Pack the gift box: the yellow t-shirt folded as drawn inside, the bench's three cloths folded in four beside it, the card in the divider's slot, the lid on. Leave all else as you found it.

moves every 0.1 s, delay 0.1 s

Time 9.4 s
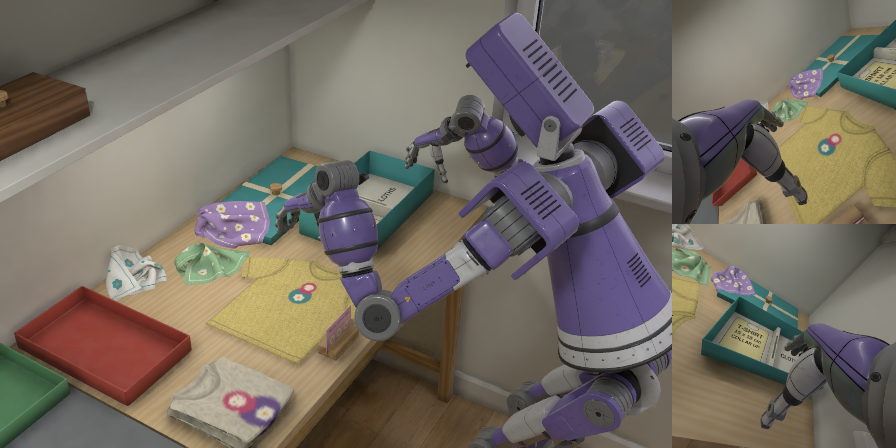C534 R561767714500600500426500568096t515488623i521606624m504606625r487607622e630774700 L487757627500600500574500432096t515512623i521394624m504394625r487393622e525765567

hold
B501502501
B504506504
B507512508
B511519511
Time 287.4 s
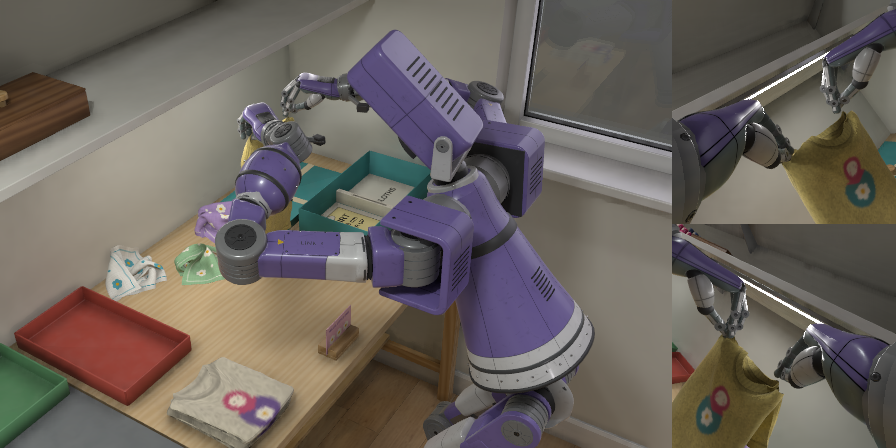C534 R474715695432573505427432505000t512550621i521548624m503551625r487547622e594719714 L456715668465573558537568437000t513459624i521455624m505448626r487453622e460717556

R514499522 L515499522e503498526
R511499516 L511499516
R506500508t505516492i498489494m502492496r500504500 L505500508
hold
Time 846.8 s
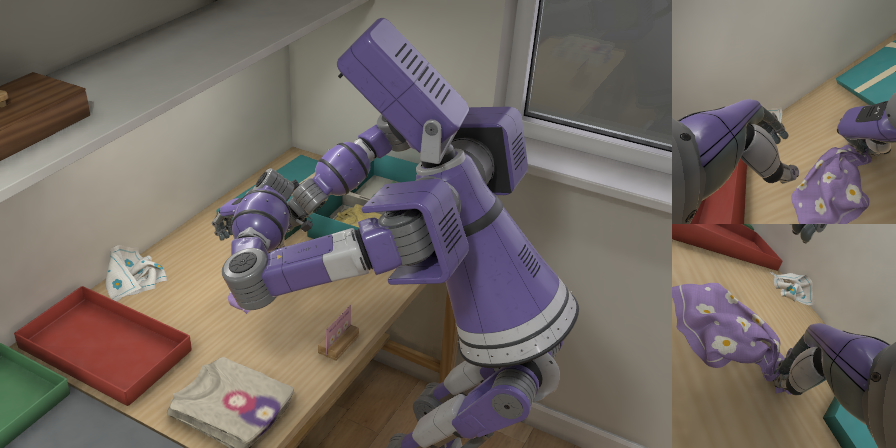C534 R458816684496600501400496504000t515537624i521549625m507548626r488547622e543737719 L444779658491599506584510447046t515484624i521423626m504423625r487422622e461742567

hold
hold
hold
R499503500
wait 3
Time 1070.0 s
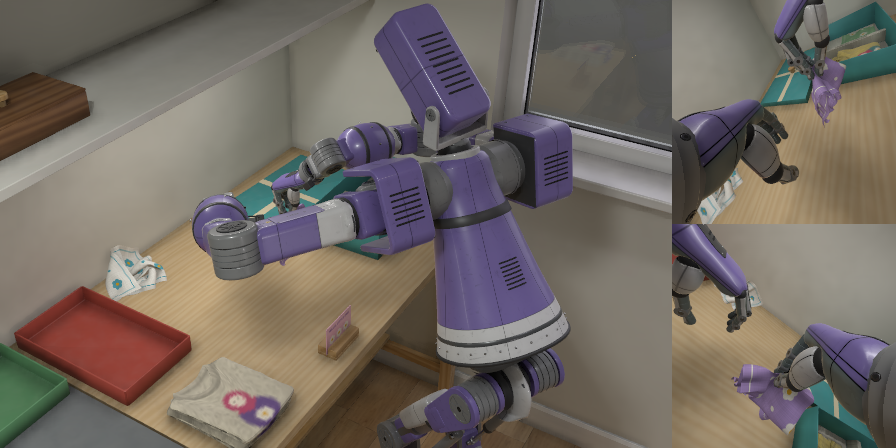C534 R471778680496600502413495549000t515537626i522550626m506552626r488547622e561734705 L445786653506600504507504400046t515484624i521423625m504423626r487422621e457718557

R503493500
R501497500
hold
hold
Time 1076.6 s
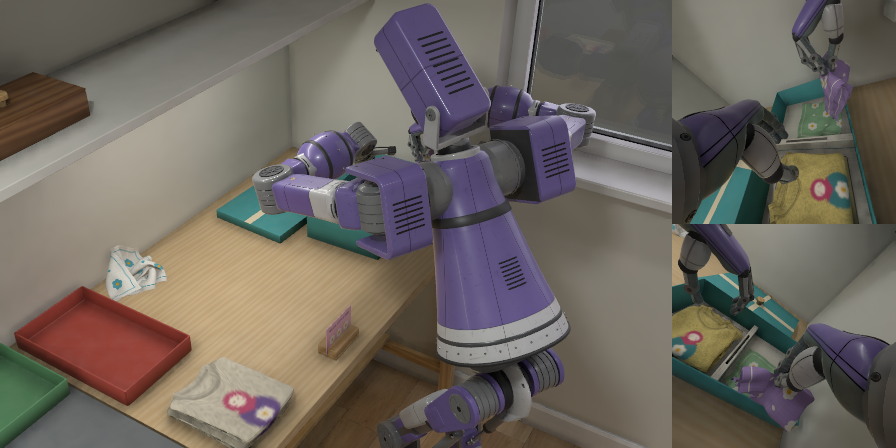C534 R561778754497600502414496551000t514537625i522550626m506552626r488547622e651731709 L525783728507600505496505400046t515484624i521423625m504423626r487422621e469739646

hold
hold
hold
R500505500e499498501
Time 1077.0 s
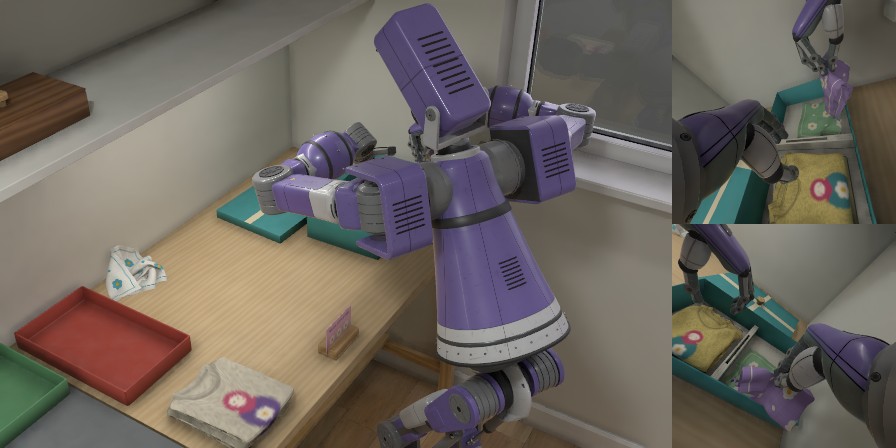C534 R561778755497600502414496551000t514537625i522550626m506552626r488547622e651731709 L525783728507600505496506400046t515484624i521423625m504423626r487422621e469739646

R499510500
R499515501
R498519501
R496520502
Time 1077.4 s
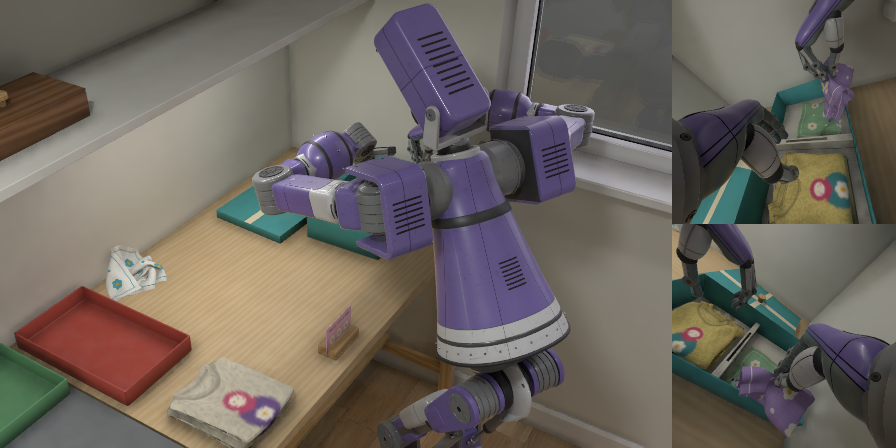C534 R561783755497600502414496551000t514537625i522550626m506552626r488547622e650731709 L525783728507600505496506400046t515484624i521423625m504423626r487422621e469739646

R493520504
R490518506
R487518508
R486517509
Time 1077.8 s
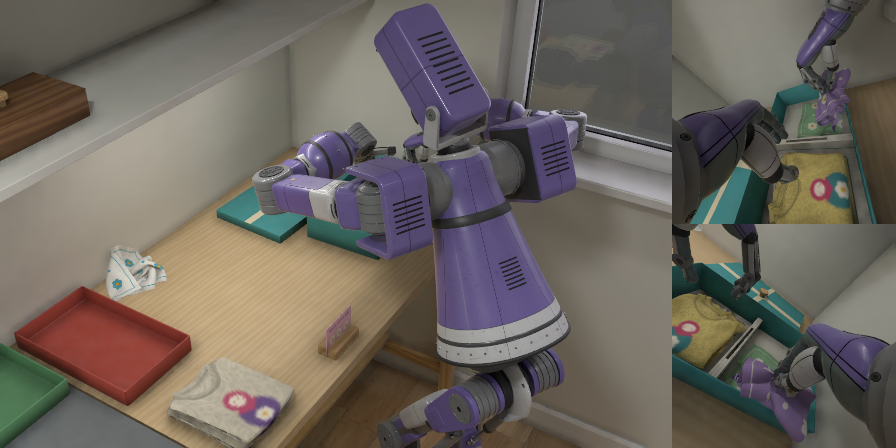C534 R557791757497600502414496551000t514537625i522550626m506552626r488547622e647735710 L525783728507600505496506400046t515484624i521423625m504423626r487422621e469739646

R487517509
R487516509
R487516509
R486516509
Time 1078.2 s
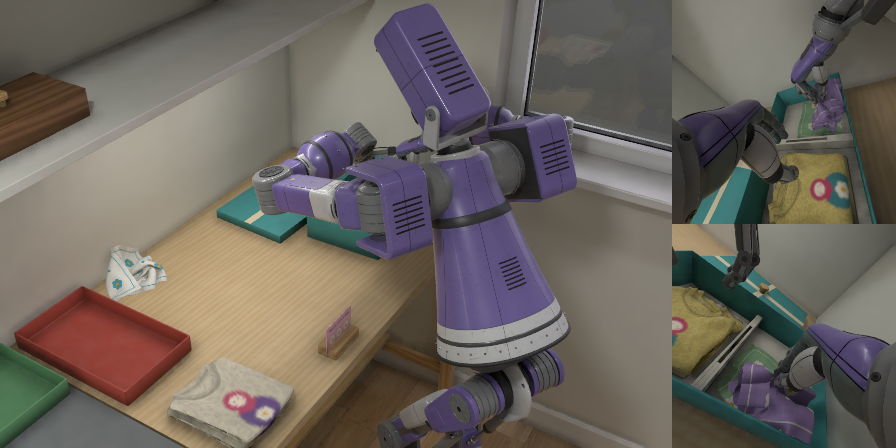C534 R552798761497600502414496551000t514537625i522550626m506552626r488547622e640739713 L525783728507600505496506400046t515484624i521423625m504423626r487422621e469739646

R486515509
R487514508
R489512508
R491510506e487502504
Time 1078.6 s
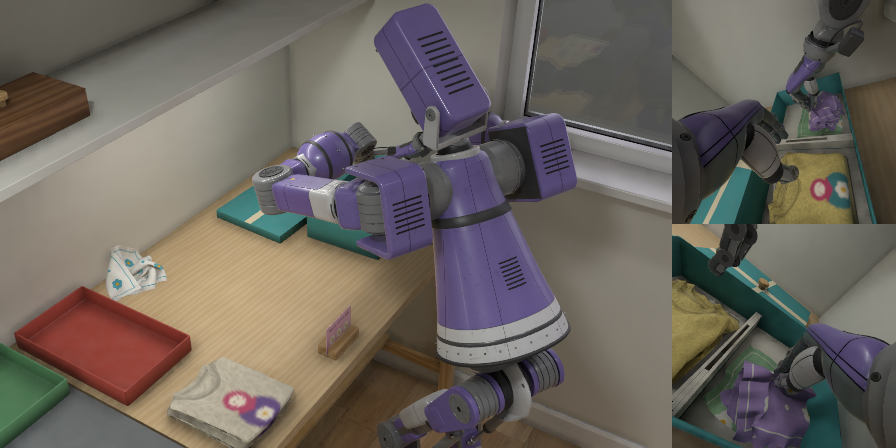C534 R547803764497600502414496550000t514537625i522550626m506552626r488547622e633743714 L525783728507600505496506400046t515484624i521423625m504423626r487422621e469739646

R493506505
R496502503
hold
hold
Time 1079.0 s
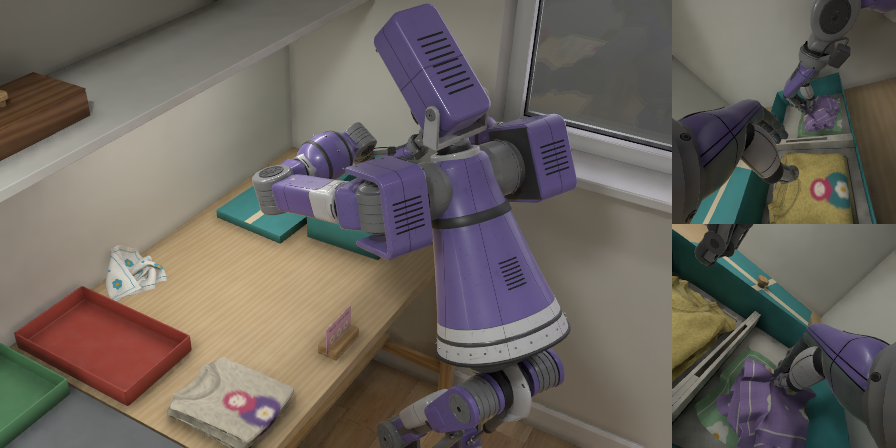C534 R544806766497600502414496551000t514537625i522550626m506552626r488547622e629744715 L525783728507600505496506400046t515484624i521423625m504423626r487422621e469739646

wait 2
R499502501500501500500
R497504502
R496506503500502500500
R495507504500502500500
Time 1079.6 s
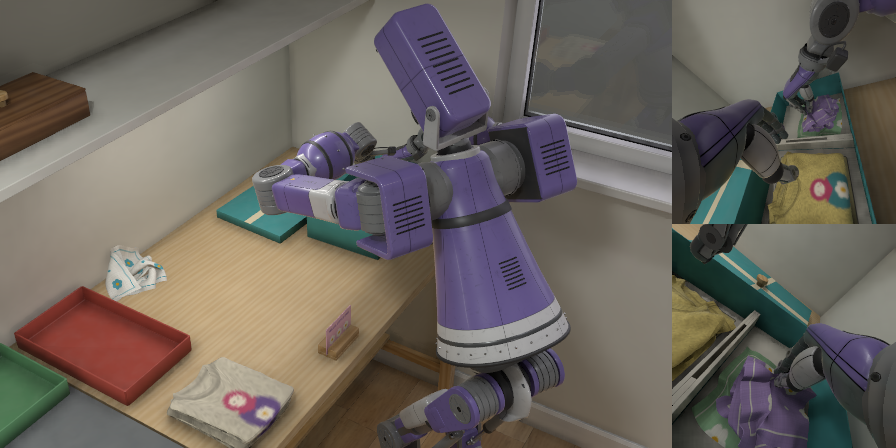C534 R543807766497600502414496551000t514537625i522550626m506552626r488547622e628744715 L525783728507600505496506400046t515484624i521423625m504423626r487422621e469739646

R495509504500503500500
R495509503500503500500
R497510503500503499500
R498509503500503499500
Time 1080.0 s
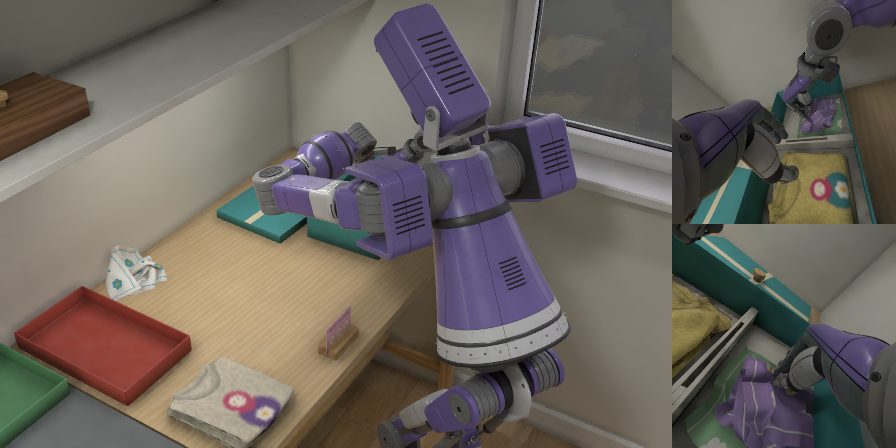C534 R541811768497600502416496555000t514537625i522550626m506552626r488547622e625746716 L525783728507600505496506400046t515484624i521423625m504423626r487422621e469739646

R498508502
R499505501500502500500
hold
hold
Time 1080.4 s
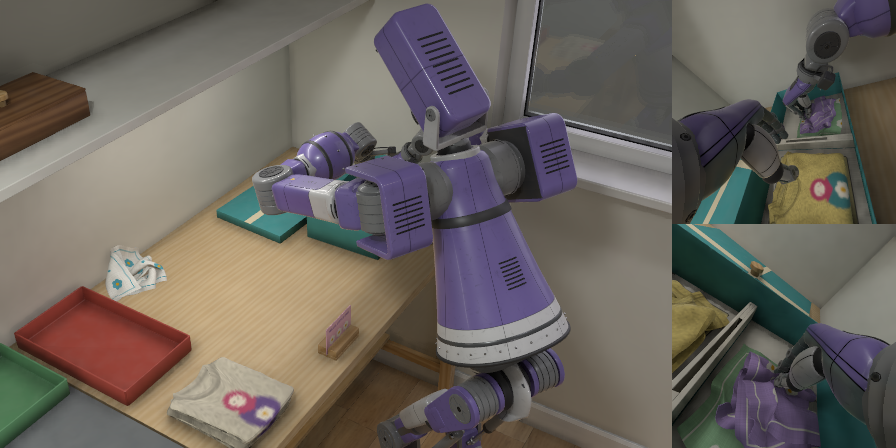C534 R541814768498600502418497558000t514537625i522550626m506552626r488547622e623747716 L525783728507600505496506400046t515484624i521423625m504423626r487422621e469739646

R500501500
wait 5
R499502500
R499503501
hold
L500500501
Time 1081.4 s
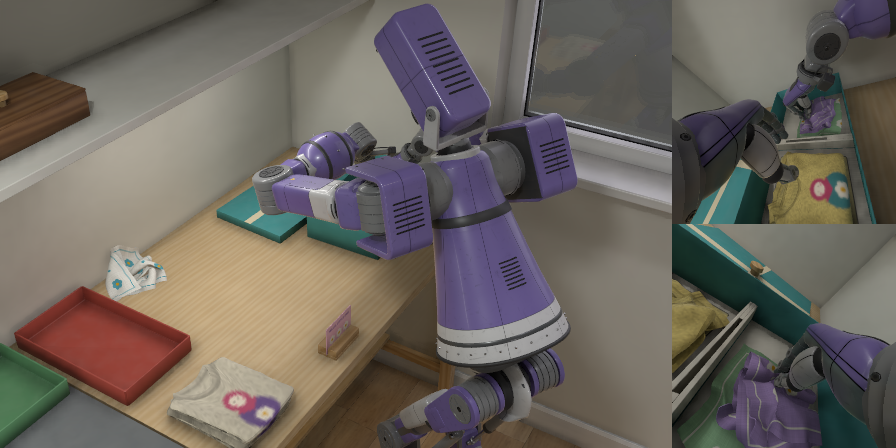C534 R540814769498600502418497558000t514537625i522550626m506552626r488547622e622748715 L525783728507600505496506400046t515484624i521423625m504423626r487422621e469739646

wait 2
R499502501i497480490
R498502501t503525489i498490495m499498497r499507501
R497502502t501499497i499510500m498514500r499519501
R497502502t501481499i500521500m499520500r499527500
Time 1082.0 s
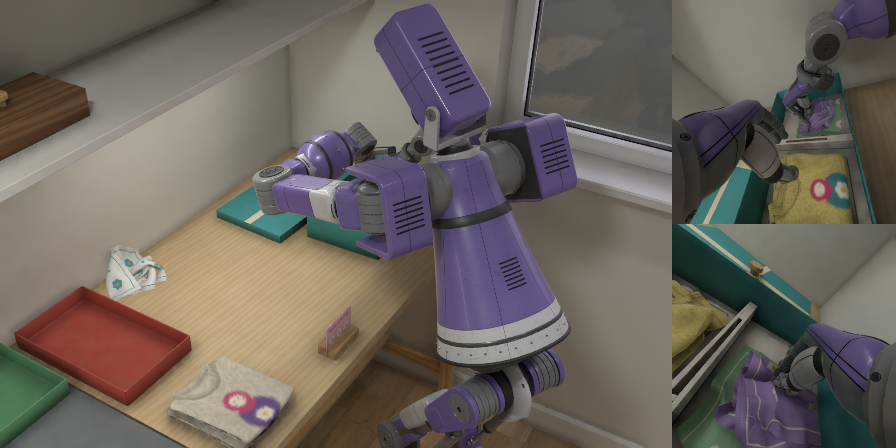C534 R540814769498600502418497558000t514538625i521551626m505552626r488548622e622748716 L525783728507600505496506400046t515484624i521423625m504423626r487422621e469739646

R498501502t501476500i500524500m499516500r500521499
R498500502t501476500i500520499m500514499r501511499
R498500502t500484499i500508499r501505500
R497501501t500490499m500504500
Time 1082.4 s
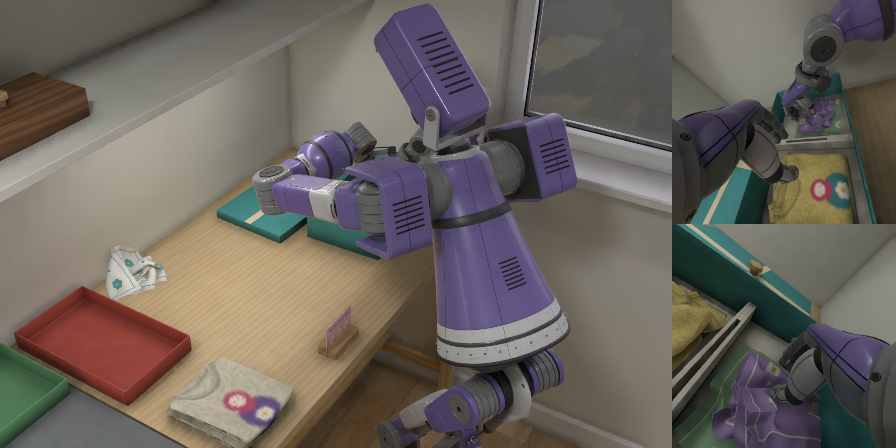C534 R539815769498600502418497558040t515518624i521575626m504572625r487575622e620748716 L525783729507600505496506400046t515484624i521423625m504423626r487422621e469739646

R497500501
R498500501t500499500
R498500502t500501500
R498500502t500503501
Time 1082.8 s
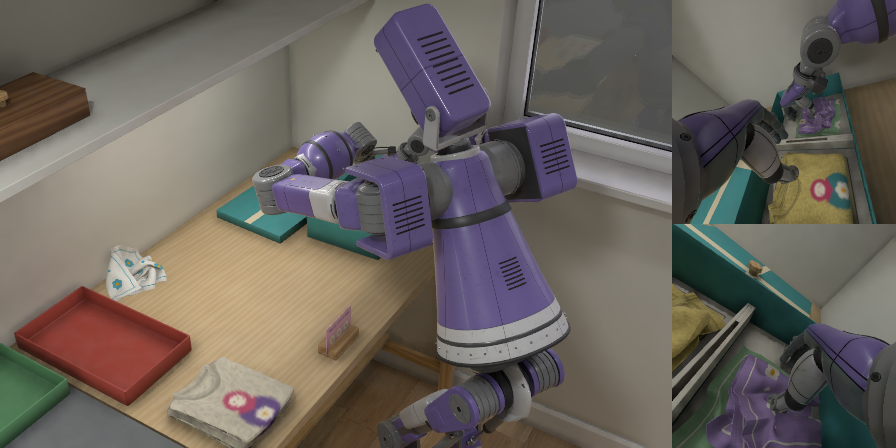C534 R538815770498600502418497558052t515509623i521577625m504576625r488577622e619748716 L525783729507600505496506400046t515484624i521423625m504423626r487422621e469739646

R497500502t500505501
R498500502t500506501
R497500501t500506500
R497500501t500505500
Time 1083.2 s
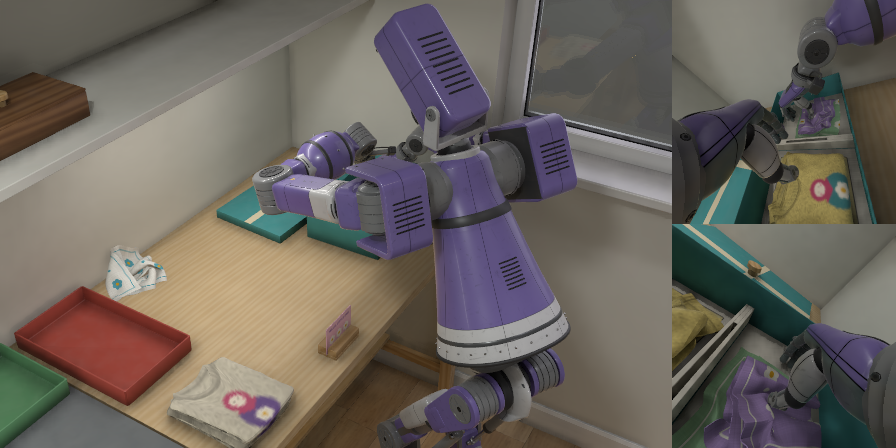C534 R537815771498600502418497558049t515513624i521577625m504576625r488577622e618748716 L525783729507600505496506400046t515484624i521423625m504423626r487422621e469739646

Rt500504500
Rt501504500
hold
hold
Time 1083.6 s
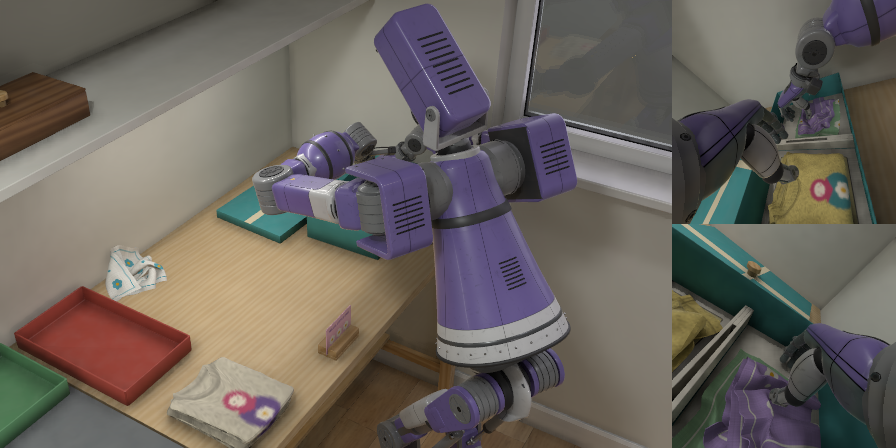C534 R536814771498600502418497558043t515518624i521577625m504576625r488577622e617748716 L525783729507600505496506400046t515484624i521423625m504423626r487422621e469739646

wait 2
R500496500
R500490500t500500501
R500482501
R500477500t500498500
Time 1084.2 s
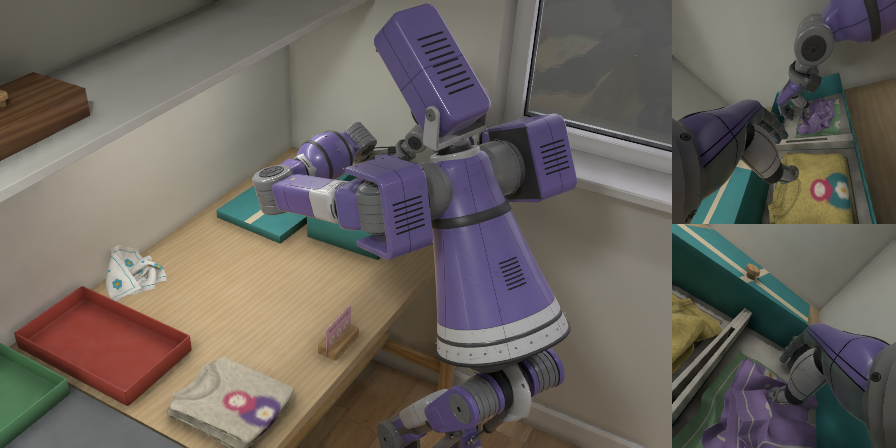C534 R536812771498600502418497558043t515519625i521577625m504576625r488577622e618748716 L525783729507600505496506400046t515484624i521423625m504423626r487422621e469739646

R501476500500499500500
R501475500500498500500
R502475500
R503476500500499500500e507487503
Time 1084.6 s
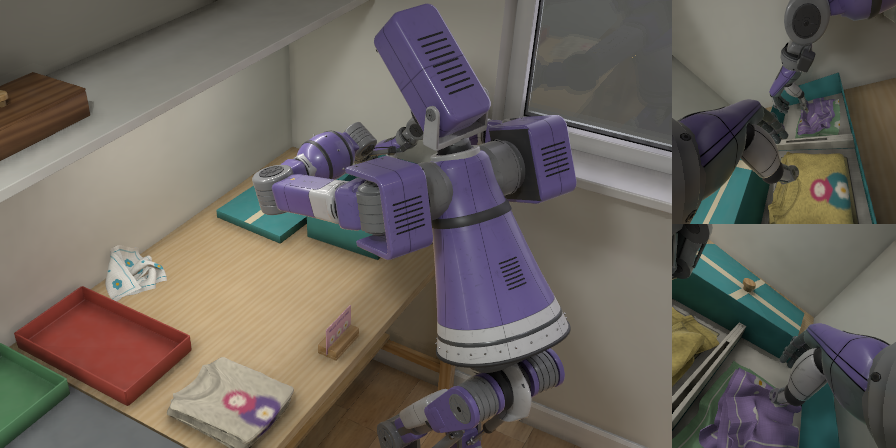C534 R537802771498600502417497556044t515517624i521577625m504576625r488577622e620744717 L525783729507600505496506400046t515484624i521423625m504423626r487422621e469739646

R504476499500498500500e508486503
R505476499
R506475499500498501500
R505476499
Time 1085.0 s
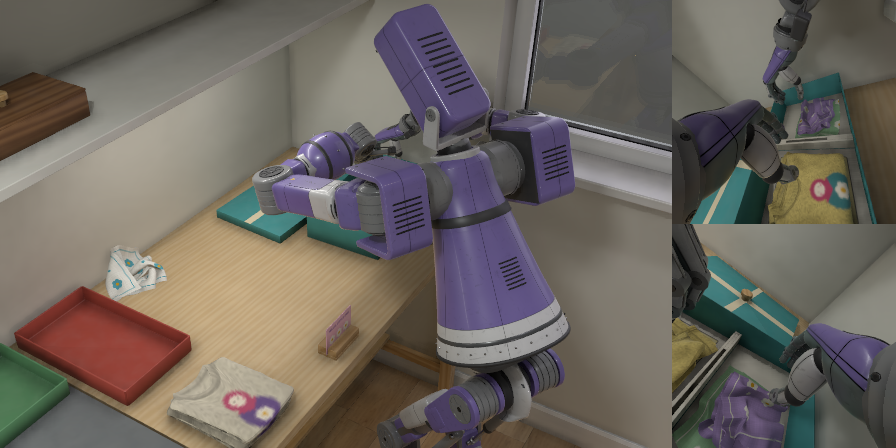C534 R539791771497600502416497555044t515517624i521577625m504576625r488577622e623739718 L525783729507600505496506400046t515484624i521423625m504423626r487422621e469739646

R505482499499499500500
R503488499
R501494500500499500500
hold
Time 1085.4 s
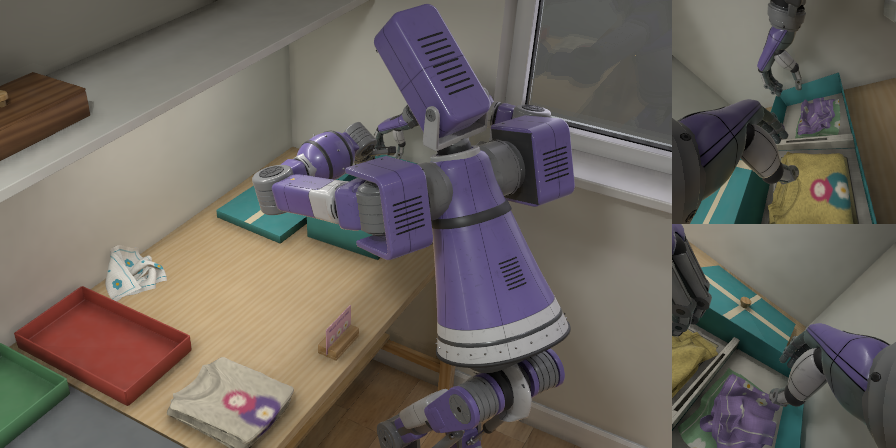C534 R540785770497600502416497553044t515517624i521577625m504576625r488577622e626736719 L525783729507600505496506400046t515484624i521423625m504423626r487422621e469739646

hold
R504504501500501500500t500497500i500502500m500503500r500503500
R507507502500502500500
R511511503499503500500
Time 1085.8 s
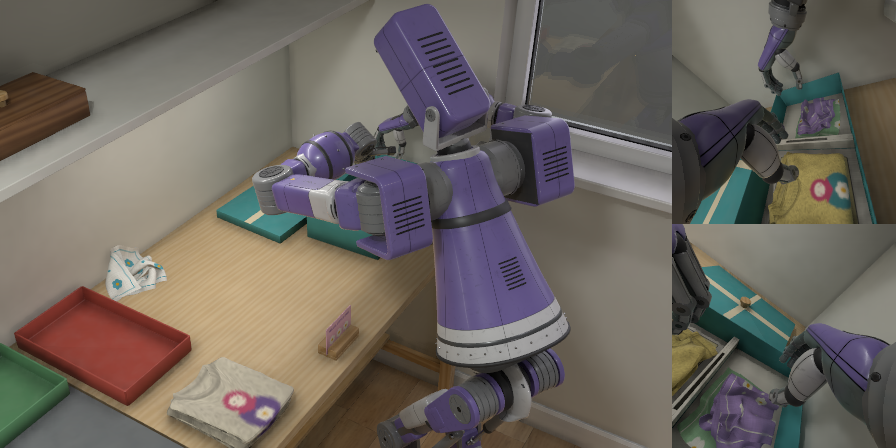C534 R541785771497600502416496554047t515516624i521578625m504578625r488578622e626736718 L525783729507600505496506400046t515484624i521423625m504423626r487422621e469739646

R512513503499504499500
R513516503500505499500
R512517503500505499500
R511518503500504500500
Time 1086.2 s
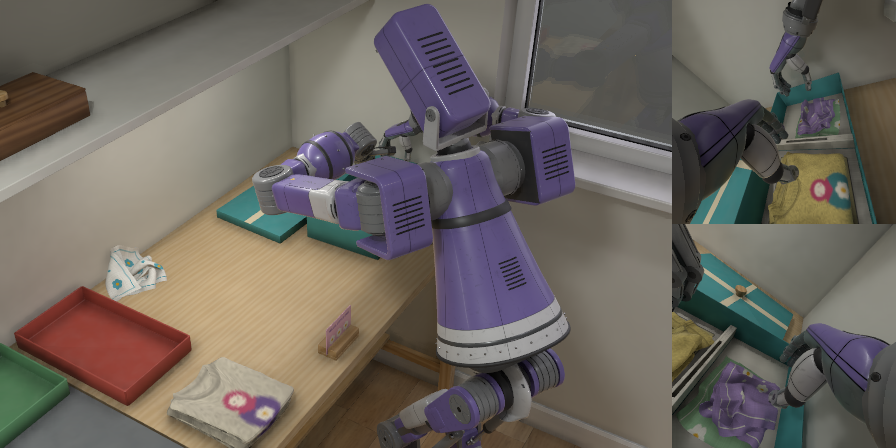C534 R545790772498600501419497558049t515514624i521579625m504579625r488580622e629737717 L525783729507600505496506400046t515484624i521423625m504423626r487422621e469739646

R509519502500504500500
R506519501500504500500
R503518500500504499500
R501520500
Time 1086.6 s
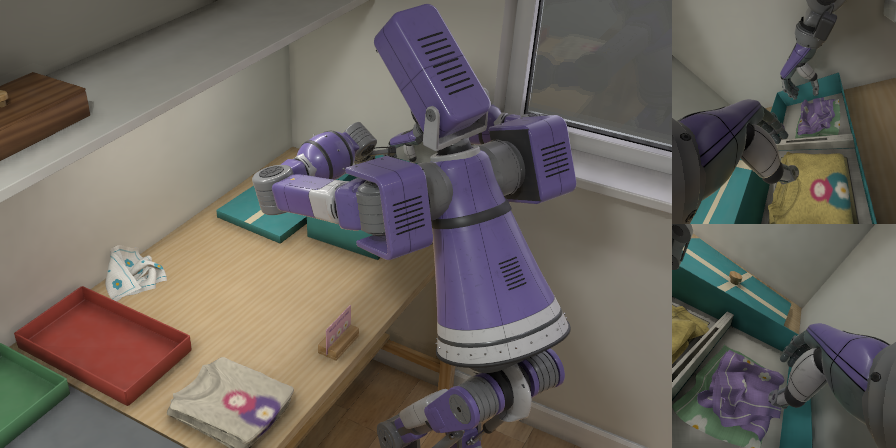C534 R549798773498600501422498563050t515514624i521579625m504579625r488580622e631740716 L525783729507600505496506400046t515484624i521423625m504423626r487422621e469739646

R501521500500501500500e497505499
R501521500
R500519500
R500520499
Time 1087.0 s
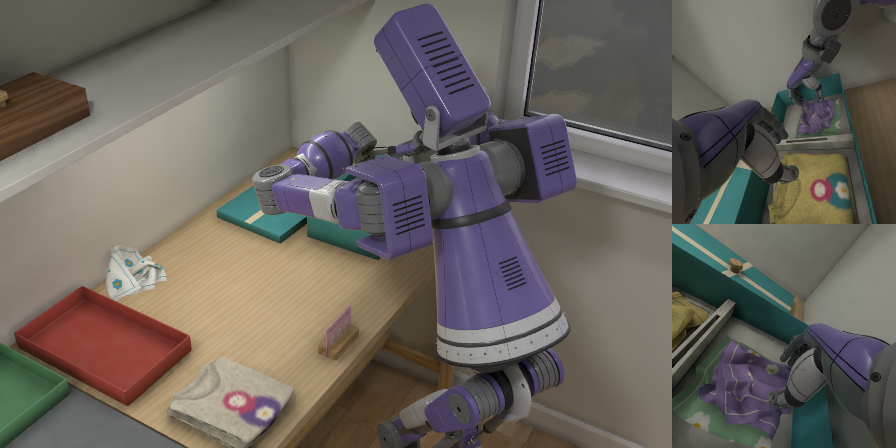C534 R550807773498600501424498565050t515514624i521579625m504579625r488580622e629743716 L525783729507600505496506400046t515484624i521423625m504423626r487422621e469739646

R499518500
R500514500
R500517498
R502518497
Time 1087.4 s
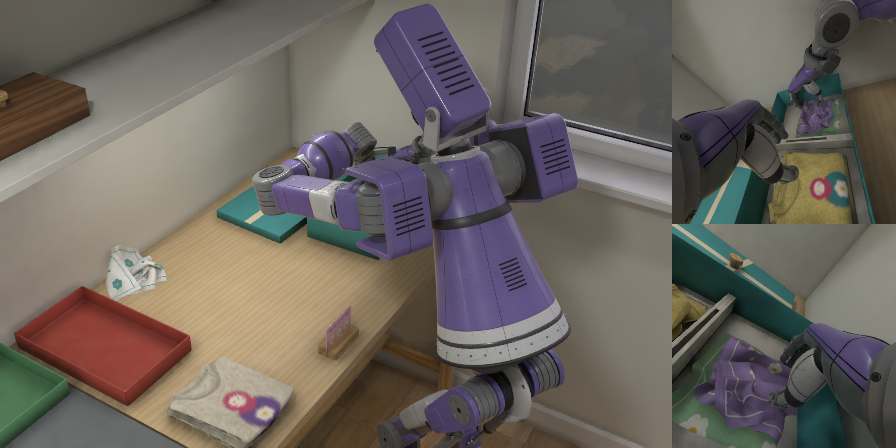C534 R549810773497600503424496565050t515514624i521579625m504579625r488580622e628745715 L525783728507600506496506400046t515484624i521423625m504423626r487422621e469739646

R500502503499500500500
hold
hold
hold
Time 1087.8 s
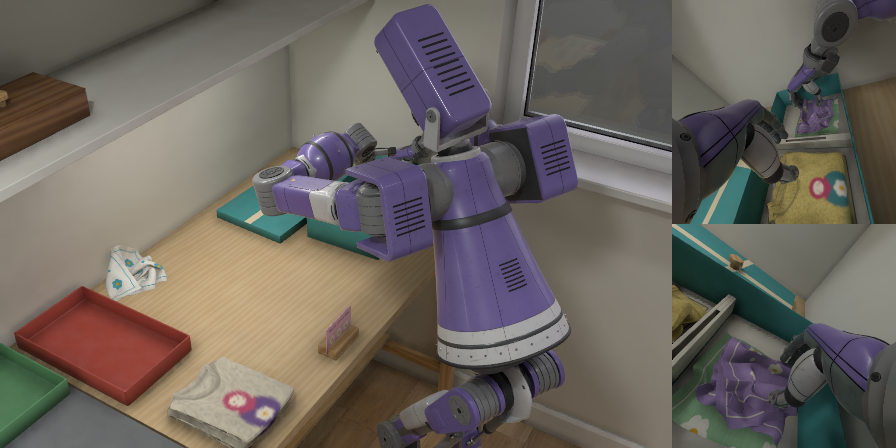C534 R549810773497600503424496565050t515514624i521579625m504579625r488580622e627745715 L525783727507600506496506400046t515484624i521423625m504423626r487422621e469739646

hold
R499499501
R498496500
R497493499
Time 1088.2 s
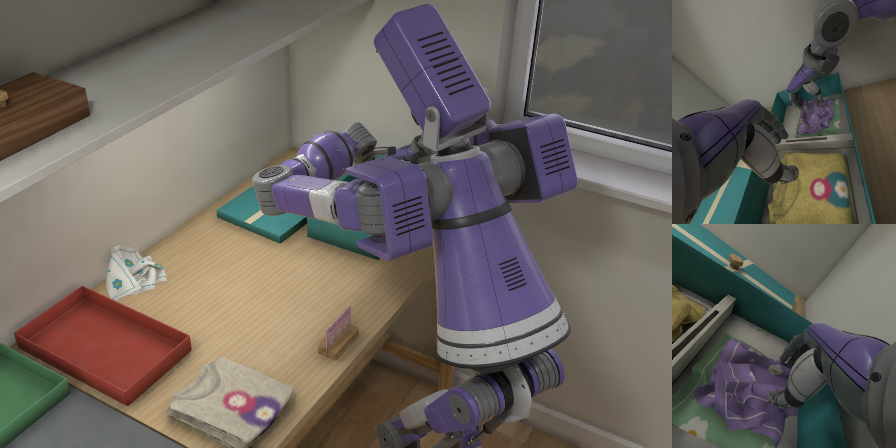C534 R548810774497600503424496565050t515514624i521579625m504579625r488580622e627745715 L525783728507600505496506400046t515484624i521423625m504423626r487422621e469739646

R498493497
hold
hold
hold
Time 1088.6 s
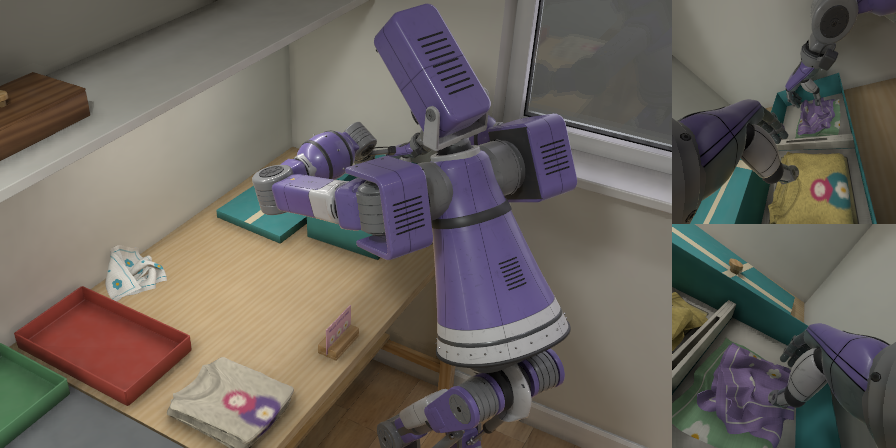C534 R548807773497600503424496565050t515514624i521579625m504579625r488580622e628744715 L525783728507600505496506400046t515484624i521423625m504423626r487422621e469739646

hold
Re500496502
Re499488504
R500500500e499482506
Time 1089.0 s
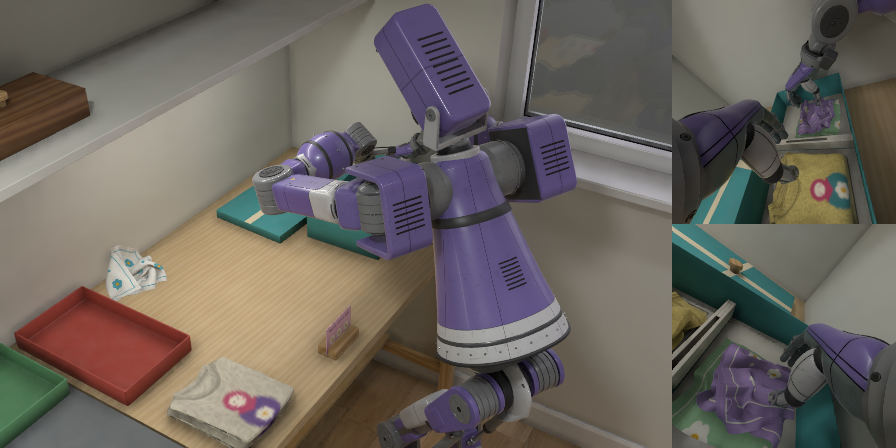C534 R548808773497600503424496565050t515514624i521579625m504579625r488580622e628744716 L525783728507600505496506400046t515484624i521423625m504423626r487422621e469739646

Re498481506
Re497482506
Re495480506
Re494481505
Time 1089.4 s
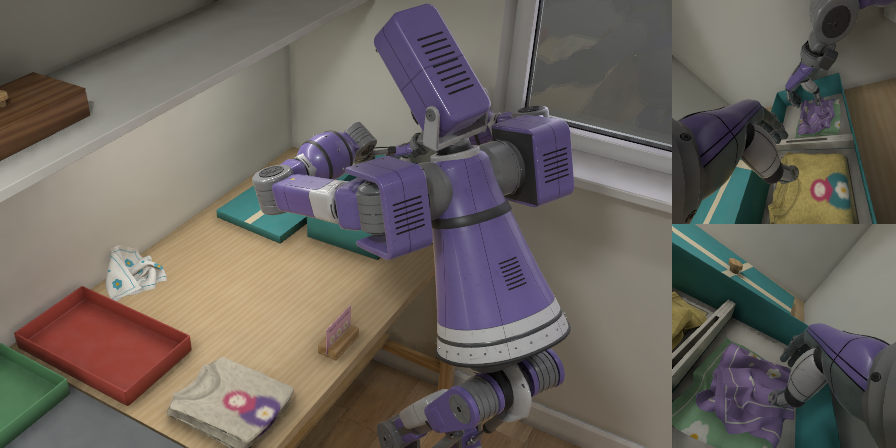C534 R548808773497600503424496565050t515514624i521579625m504579625r488580622e627736718 L525783729507600505496506400046t515484624i521423625m504423626r487422621e469739646

Re493481505
Re492481505
Re492481504
hold
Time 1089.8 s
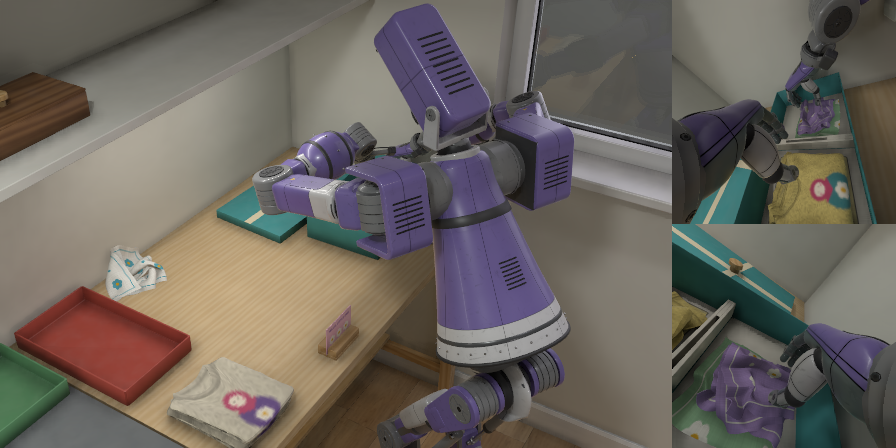C534 R548808773497600503424496565050t515514624i521579625m504579625r488580622e624728720 L525783729507600505496506400046t515484624i521423625m504423626r487422621e469739646

hold
Re498497501
hold
hold
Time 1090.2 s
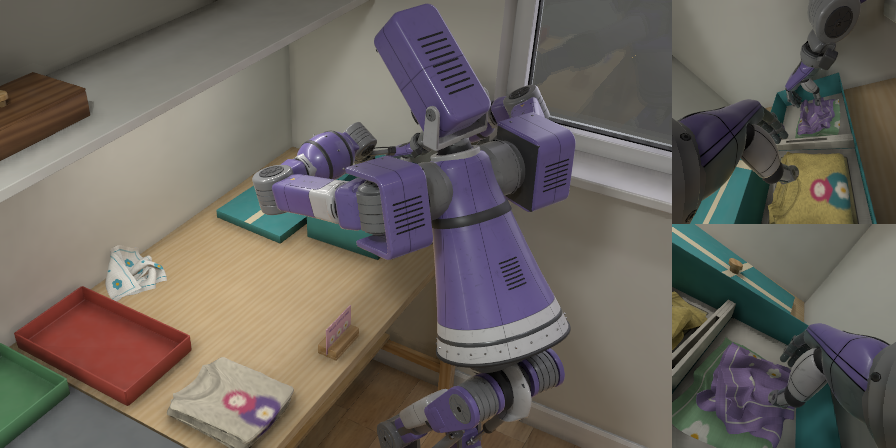C534 R548808773497600503424496565050t515514624i521579625m504579625r488580622e623725721 L525783729507600505496506400046t515484624i521423625m504423626r487422621e469739646

R501500499500501500500
R503502498500502500500
R504504496499504499500
R504505496499505499500
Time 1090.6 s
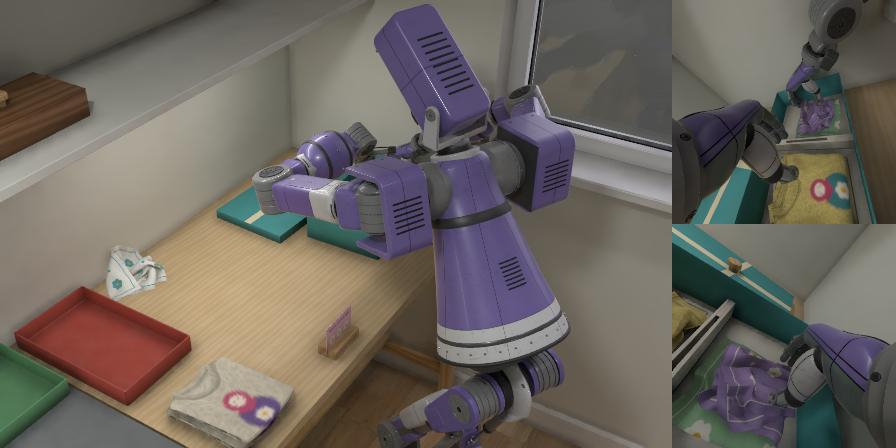C534 R548808772497600503425496566050t515514624i521579625m504579625r488580622e623725721 L525783729507600505496506400046t515484624i521423625m504423626r487422621e469739646

R502505497499505499500
R501506498
R500507499
R500507500500501500500
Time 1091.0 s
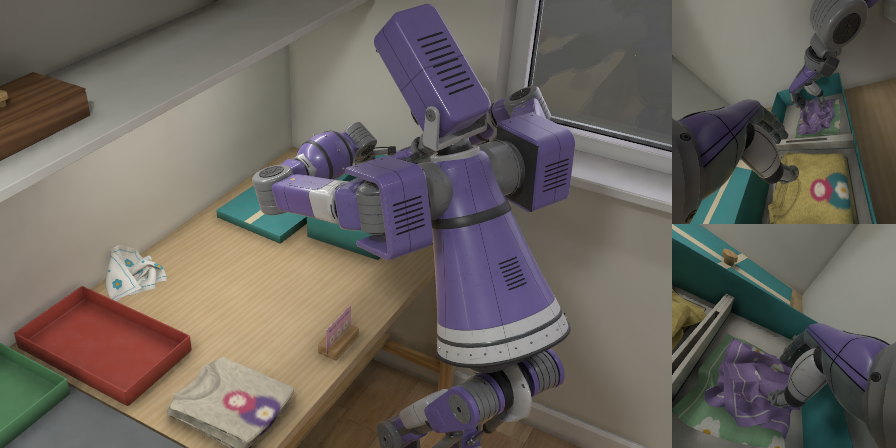C534 R549810771499600501429498570050t515514624i521579625m504579625r488580622e624726721 L525783729507600505496506400046t515484624i521423625m504423626r487422621e469739646

R499506500
R499505501
hold
hold
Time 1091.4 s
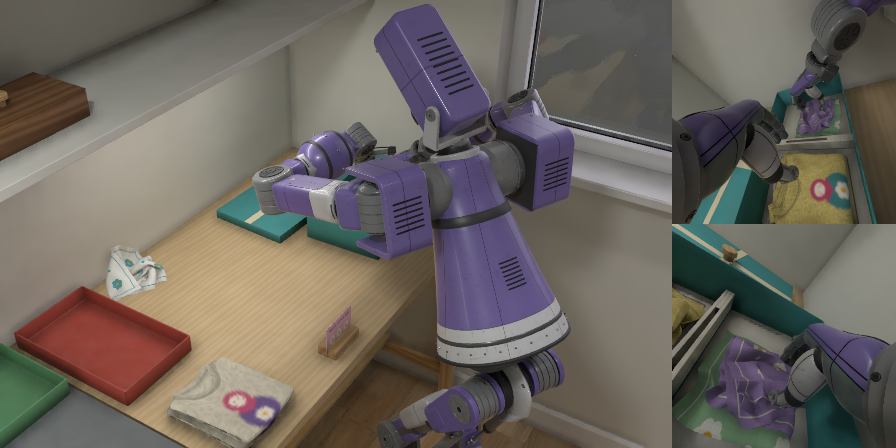C534 R549813771499600501429498571050t515514624i521579625m504579625r488580622e623727721 L525783729507600505496506400046t515484624i521423625m504423626r487422621e469739646

hold
R501501500
R501502500
R500504500
R500505500
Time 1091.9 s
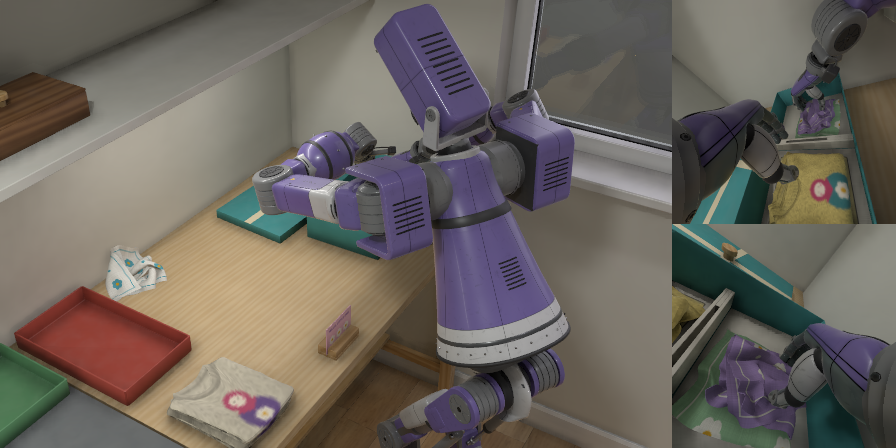C534 R549813772499600501429498571050t515514624i521579625m504579625r488580622e623728721 L525783729507600505496506400046t515484624i521423625m504423626r487422621e469739646

hold
R500503500i500501501
hold
hold
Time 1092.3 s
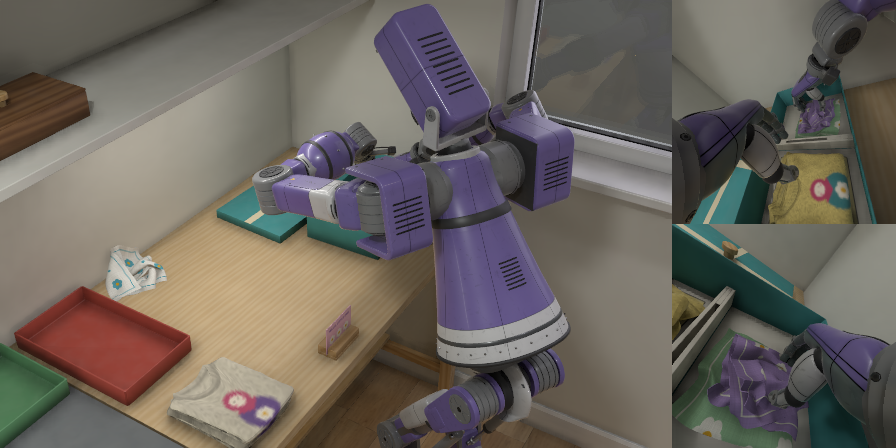C534 R549814771499600501429498571050t515514624i521579625m504579625r488580622e622728721 L525783728507600505496506400046t515484624i521423625m504423626r487422621e469739646

hold
hold
hold
R500502500m500500501
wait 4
R501502499t500495500i499507499m500506500r500505500
R502502498t500488500i499514499m500514500r500511500
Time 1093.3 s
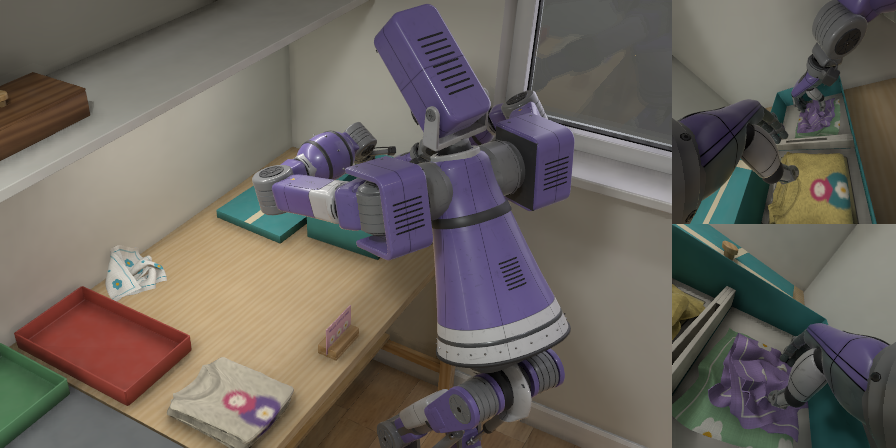C534 R549814772499600502429498571050t515514624i521579626m504579626r488580622e622729721 L525783728507600505496506400046t515484624i521423625m504423626r487422621e469739646

R502502497t500482499i499520498m500519499r500513500
R502502497t500483499i500517499m500516499
R502501497t500488499i500511499m499511499
R503501497t500492499i501498501
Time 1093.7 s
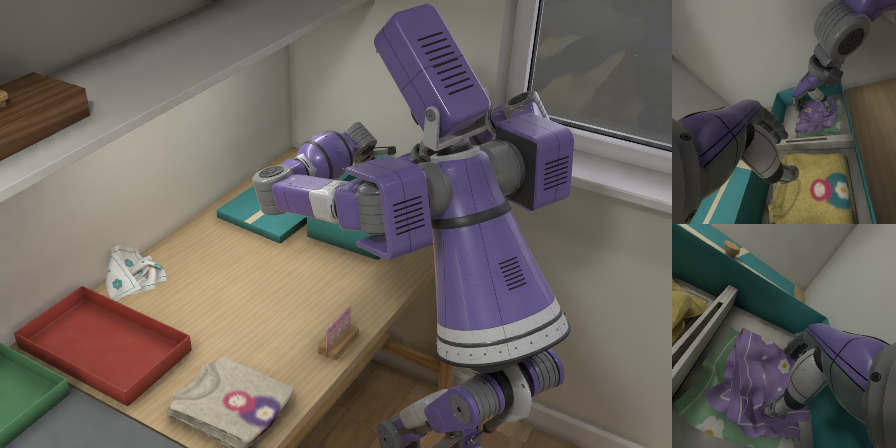C534 R550815770499600501429498571088t515497624i520600624m504599625r488593622e623729720 L525783729507600505496506400046t515484624i521423625m504423626r487422621e469739646

Rt500505501i500492502m500499500r500497500
R502500498t501517502i500487502m501492501
R502500497t501528501i500485501m501489501
Rt501531499i500485501m500489501
